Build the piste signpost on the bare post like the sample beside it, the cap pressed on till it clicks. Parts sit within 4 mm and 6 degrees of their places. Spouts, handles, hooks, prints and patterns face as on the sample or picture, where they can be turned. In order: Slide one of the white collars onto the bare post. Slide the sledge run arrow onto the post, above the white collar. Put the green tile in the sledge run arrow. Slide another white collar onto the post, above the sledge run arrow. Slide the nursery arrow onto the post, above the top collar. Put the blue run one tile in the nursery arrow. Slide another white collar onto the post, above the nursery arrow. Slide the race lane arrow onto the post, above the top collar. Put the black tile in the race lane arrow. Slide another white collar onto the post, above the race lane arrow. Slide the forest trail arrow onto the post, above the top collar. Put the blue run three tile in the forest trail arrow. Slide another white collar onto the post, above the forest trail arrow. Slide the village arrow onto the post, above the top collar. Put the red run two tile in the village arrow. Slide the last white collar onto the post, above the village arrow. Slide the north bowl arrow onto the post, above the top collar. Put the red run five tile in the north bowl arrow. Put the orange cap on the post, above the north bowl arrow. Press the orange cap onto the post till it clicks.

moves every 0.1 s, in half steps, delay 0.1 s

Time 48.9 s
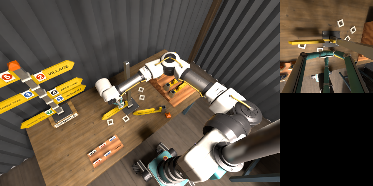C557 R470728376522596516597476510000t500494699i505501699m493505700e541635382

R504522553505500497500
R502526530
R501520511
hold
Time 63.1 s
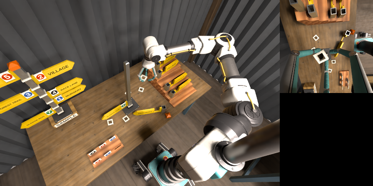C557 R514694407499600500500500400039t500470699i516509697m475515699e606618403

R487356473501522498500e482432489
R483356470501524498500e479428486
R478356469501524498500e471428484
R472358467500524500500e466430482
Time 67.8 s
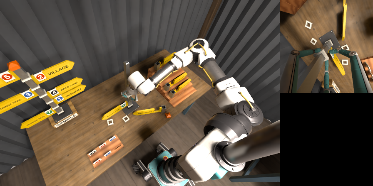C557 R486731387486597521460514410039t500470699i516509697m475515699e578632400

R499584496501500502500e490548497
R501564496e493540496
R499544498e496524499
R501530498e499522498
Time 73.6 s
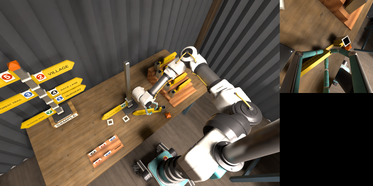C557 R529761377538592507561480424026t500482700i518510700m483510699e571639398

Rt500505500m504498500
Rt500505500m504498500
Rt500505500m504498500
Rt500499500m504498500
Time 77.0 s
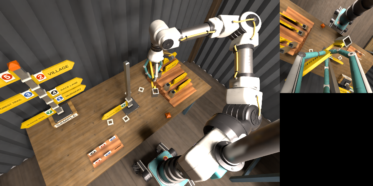C557 R520663387499599490415493448014t500490698i515510698m490507698e612587392

R457360527488586507500e493448473
R456362531488584507500e485450473
R452366536486584504500t499517493i480487491m521484489e477452473
R451370542484582504500e468456472
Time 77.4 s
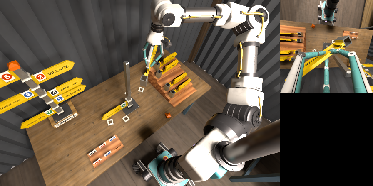C557 R512641391489598486401488492014t500490698i515510698m490506698e610579388

R449380548484576504500e459462476
R449394554484566506500e455470481
R456420554488550505500
R463448550490536506500
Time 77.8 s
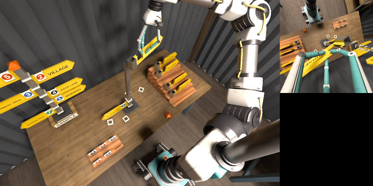C557 R504624400481597483406487531013t500490698i515509698m490506698e603573384

R473480536495522505500
R485502525
hold
hold
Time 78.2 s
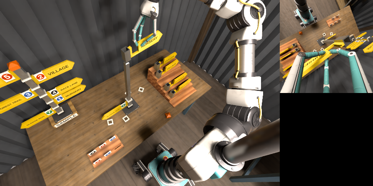C557 R500623405478596482409486540013t500490698i515509698m490506698e600573385

R499500498
hold
Rt499518493i480489492m522483489
hold
hold
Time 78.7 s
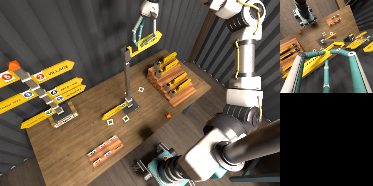C557 R500623405478596483409486540013t500490698i515509698m490506698e600574385

Rt499518493i481488492
Rt499518493
R500496494t499518493
Rt499518493
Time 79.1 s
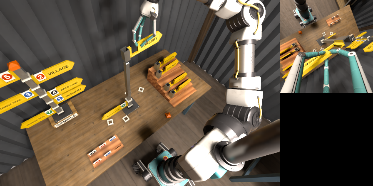C557 R500623405478596483409486540013t500490698i515509698m490506698e600574385

Rt499518493
Rt499518493
Rt499518493
Rt499518493i482489492
Rt499518493
R499498496499502502500t499518494i482489493
R501506496t499518494
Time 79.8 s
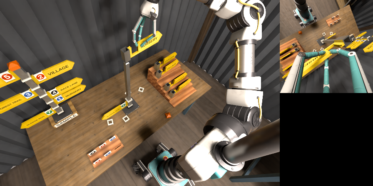C557 R500623405477596483409486540013t500490698i515509698m490506698e600574385

R501516496501504504500t499518494
R503524497t499518493
R501530496t498518493
R501532496t498518493m523483488e512512508
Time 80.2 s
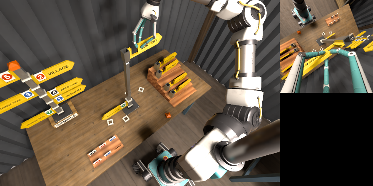C557 R500627405475595483410484541014t500490699i515509698m490506698e603575386

R499536496t498518493e510512507
R499542496t498518493e512516510
R501554496t498518493i483489493e513522514
R502576499t498518493e515530519
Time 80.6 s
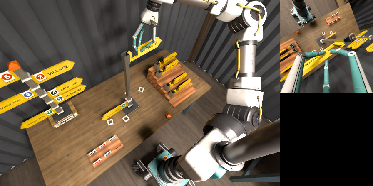C557 R500633405475595483410484541014t500490699i515509698m490506698e604577387

R502596499t498519492e517536521
R501612498t498519493e516542525
R501624496t498519492e513546527
R499628496t498518493m522483489e511548526
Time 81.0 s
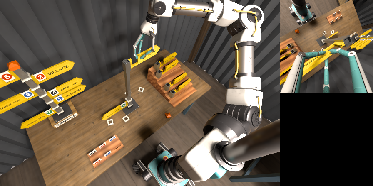C557 R501650405475595483410484541013t500490699i515509698m490506698e606582390

R499632496t498518493e508548525
R499630496t498518493e506550524
R499630496t498518493e497550524
R499630496t498518493e495552524
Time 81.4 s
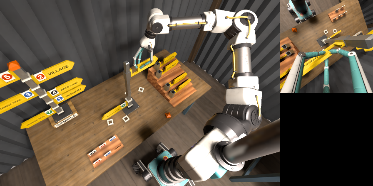C557 R501671405475595483410484541013t500490698i515509698m490506698e606589394

R499632496t498518493e492552523
R501632496t498518493i483490494e490554522
R501632496t498518493e488556521
R501632496t498518493e484556520
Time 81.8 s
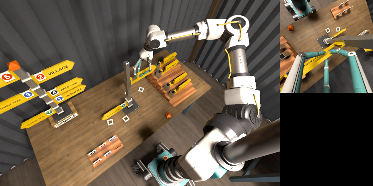C557 R501692405476595483410484541013t500490698i515509698m490506698e604597397

R499630496t498518493e480558519
R499630496t498518493e481558517
R499626496t498518493e477560516
R499616496t498518493e477558514
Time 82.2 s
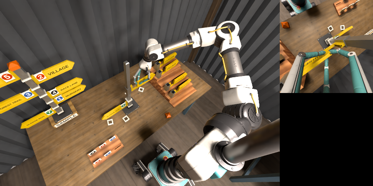C557 R501713405476595483410484541013t500490698i515509698m490506698e601606400

R499600496t498518493e485566515
R499580496t498518493e494564513
R501560496t498518493e501556511
R501542498t498518493
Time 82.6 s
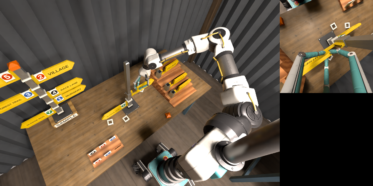C557 R501727405476595483410484541013t500490698i515509699m490506698e598615402

R499530498t498518493i484490493m521482489
R499516498t498518493
Rt498518493
Rt498518493
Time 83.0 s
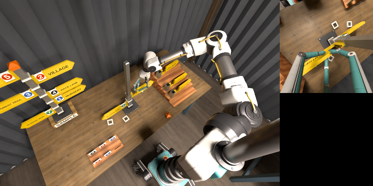C557 R501731405475595483410484541013t500490698i515509698m490506698e598618402

Rt498518493m521483489
Rt498518493
Rt498518493
Rt499514495i488493495m516487492
Rt500505499i496497499m506495498
Rt500499500i501500500m499500500
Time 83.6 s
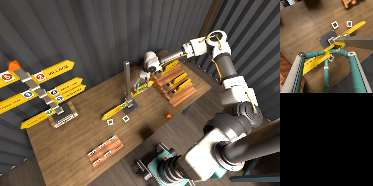C557 R501731405475595483410484541013t500490699i515509698m490506699e598618402

Rt500499500i501500500m499500500
Rt500498500i502501500m499501500
Rt500498500i502501500m499501500
Rt500493500i505503500m495503500
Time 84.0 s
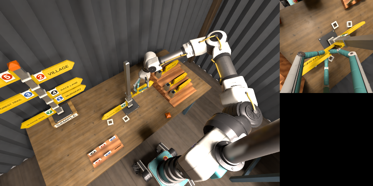C557 R501731405475595483410484541019t500487699i517510699m487508699e598618402

Rt500490500i506503500m493504500
Ri504502500
Ri501500500
Ri498499501
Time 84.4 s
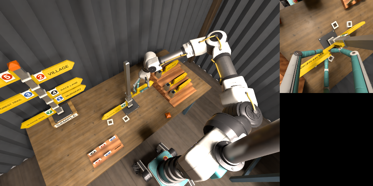C557 R501731405475595483410484541035t500477699i522513699m480512699e598618402

hold
R501496498
R501484498
R501468498
R500452494
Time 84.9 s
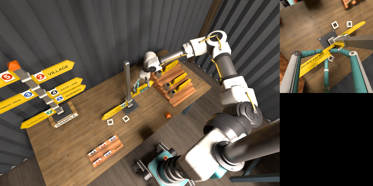C557 R501731405475595483410484541033t500477699i520512700m480512699e599617402

R499442487
R501450467502498501500
R504466443502496499500t500502500i497498500m502499500e510470494
R500492411504492499500t500504500i496497500m504498500
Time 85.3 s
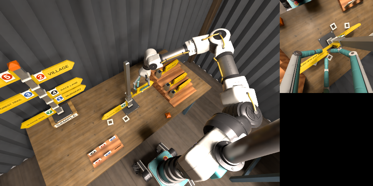C557 R501723403475595483410484541033t500477699i520512700m480512699e601613402

R493510386504488499500i496497500
R481526370504486499500t500500501i499499500m500499500
R472532363506484500500t500505499i492496498m506496498e452522501
R459534364506482500500t500502500i499500500m501499500e437534503
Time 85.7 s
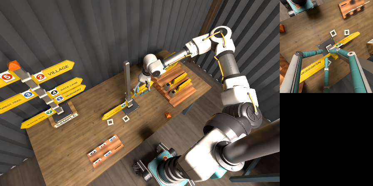C557 R499725386477596485408483535026t500480700i516509700m483510699e596611401

R451534366506482500500t500504499i495497499m505498499e421536499
R439528369506482500500t500499501i503502501m498501501e405528490
R435528368506482500500m499501501e391524482
R431526370506482500500e386524476
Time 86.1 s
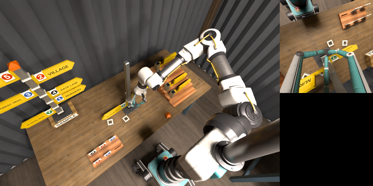C557 R492730366479597486405483526019t500483699i513508699m486508699e581616400

R428522372504482499500e381520466
R426520373504482499500e380524460
R423516374504480499500e381522452
R423514374506480500500e381522444
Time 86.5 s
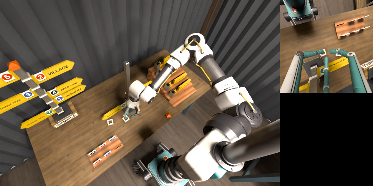C557 R481734347481597487403483516022t500482700i515509700m485509700e562619394

R424514373506480500500e381524435
R426514373506482500500e383526428
R426514373505482497500e391526424
R426514373505482497500e395526416
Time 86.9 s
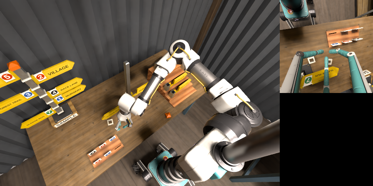C557 R469737328483598488401484505022t500482700i515509700m485509700e543622383

R426516373505482497500e399526409
R429520374504482499500e404532405
R432522379504484499500e413536403
R443526393504486499500e433560419
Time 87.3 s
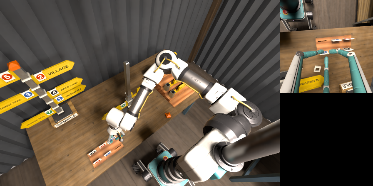C557 R458739308486598489401485495022t500482700i515509700m485509700e528627368

R455528410504490499500e452568435
R470528437e469568454
R480524461e485554473
R491518481502498501500e494536486
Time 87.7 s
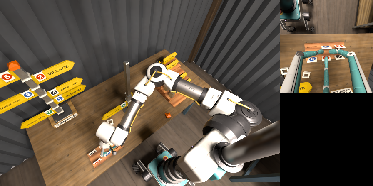C557 R451744295488599490402486489022t500482700i515509700m485509700e521637359

hold
hold
R501498498500500500500
hold
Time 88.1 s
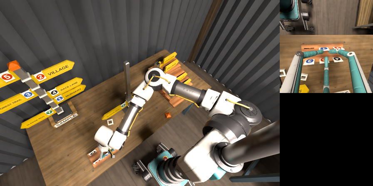C557 R450746294488599491402487488022t500482700i515509700m485509700e521639359

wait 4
R501500502
hold
hold
hold
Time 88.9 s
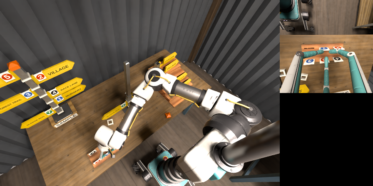C557 R450746294488599491402487488022t500482700i515509700m485509700e521639359

hold
R502514499e507528504
R502530501e511552505
R501550502
R501560502501500502500
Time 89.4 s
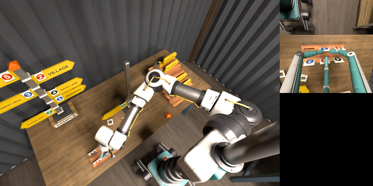C557 R450750294488599491402487488022t500482700i515509700m485509700e522645359

R502562501e510562494
R502558499t500504500i498498500m502498500e514570494
R501548498t500506500i496497500m504497500e514562494
R500538500t500506500i496497500m504497500
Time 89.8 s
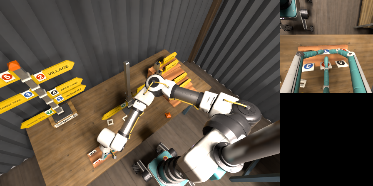C557 R450759295487599491402486488017t500486700i513507700m487507700e524654358

R501524498t500506500i496498500m505498500
Rt500506500i496498500m505498500
Rt500506500i496498500m505498500
Rt500501500i496498500m500499500
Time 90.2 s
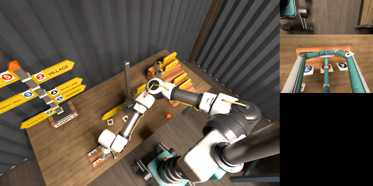C557 R450762295487599491402486488005t500493700i508505700m491506700e524657358

Ri495497500
hold
Rt500504498i497499498m505497498
Rt500509497i492496496m511494496
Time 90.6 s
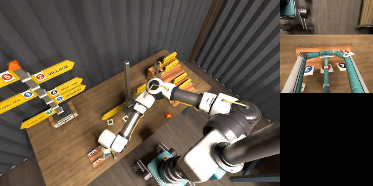C557 R450762295487599491402486488004t500493700i505503700m490505700e524657358

Rt500513495i487493493m516491493
Rt500513495i485492493m517490492
hold
Rm516490493
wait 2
R500484500
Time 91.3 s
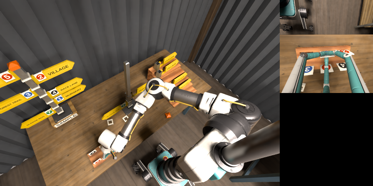C557 R450762295487599491402486488000t500495699i505503699m492505699e524657358

R500468500
R501448502
R507438506
R520432526
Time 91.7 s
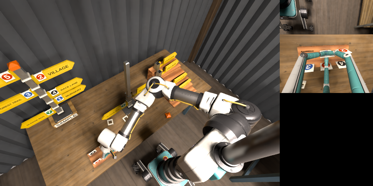C557 R450756295487599491402486488000t500495699i505503699m492505699e524654359

R536434550498500501500e537454567
R555440578e562454590
R568448598497500503500e580454601
R577454609497500503500e592458603
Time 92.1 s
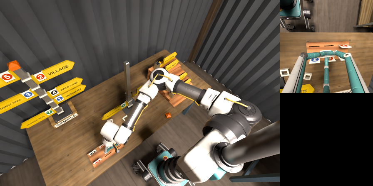C557 R457747305486598490402484489000t500495699i505503699m492505699e532647371

R582458614
R583462617498500501500
R583462617498500501500
R582464616497500503500e623460580
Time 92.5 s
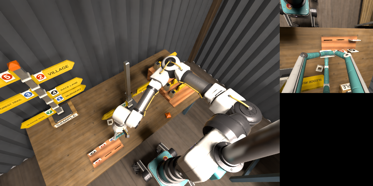C557 R469741323484598489402483489000t500495699i505503699m492505699e549641387

R580462616e624460570
R577462617497500503500e628456563
R577462617
R575460619498500501500
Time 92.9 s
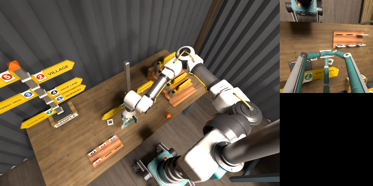C557 R482735342481597487403480489000t500495699i505503699m492505699e569635397

R570456619499500502500
R566454620498500501500
R562450619497500503500
R557446622e611464512
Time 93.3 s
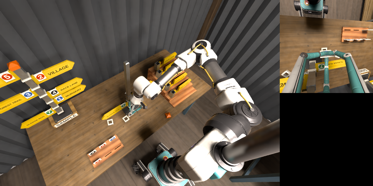C557 R492729361480597486403479489000t500495699i505503699m492505699e588630403

R550442624499500504500e602462506
R540438625e585460501
R529434625498498501500
R512432620498500501500
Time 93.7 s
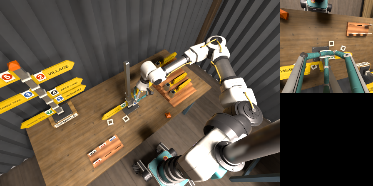C557 R499719381478596485403476490000t500495699i505503699m492505699e602624403

R496434611497500503500
R480448592
R472464571
R474488547
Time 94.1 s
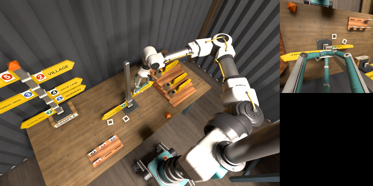C557 R498711397477596483404475490000t500495699i505503699m492505699e604622403

R480504526500500500500
hold
R496506501
hold
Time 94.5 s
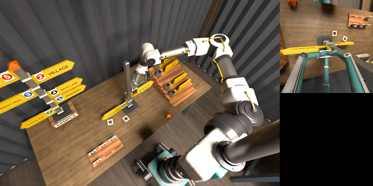C557 R495712400477596482404475490000t500495699i505503699m492505699e602623403

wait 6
R499496498
hold
hold
R499500496501500502500
R501504496503502503500
R505510497503504505500
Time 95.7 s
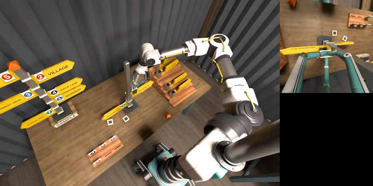C557 R495712400476596483404474490000t500495699i505503699m492505699e602623403

R505512497505506505500
R505514497505504505500
R503514497
R501514496501502502500
